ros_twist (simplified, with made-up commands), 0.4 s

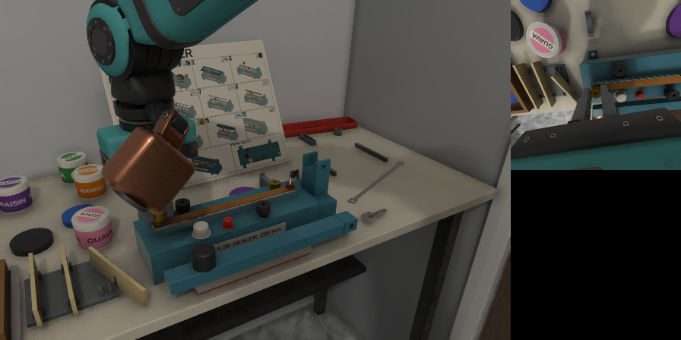R 514 316 89, 0 0 -100, 33 -94 0, 18. Camera 33 313 379, 86 -24 -45, -27 -96 0

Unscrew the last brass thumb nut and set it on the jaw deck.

twist: {linear: {x: -0.001, y: 0.000, z: -0.002}, angular: {x: 0.00, y: 0.00, z: -1.56}}
gripper: {position: 0.032}
